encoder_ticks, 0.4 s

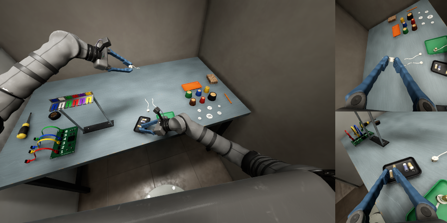R joints 20 26 -49 111 -147 54 -23, 467 71 24, 34 78 -53, 88 -46 -12, 10. L joints 77 40 -67 84 116 -66 128, 692 96 276, 37 -68 -63, -83 6 -55, 15. Camera 95 -12 620, 62 -10 -78, -16 -99 0
2275,2343,1495,3315,376,2666,1784,10,2924,2504,1290,3004,3369,1297,3504,15

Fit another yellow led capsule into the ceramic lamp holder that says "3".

2290,2345,1500,3332,378,2694,1798,5,2924,2504,1290,3004,3369,1297,3504,0
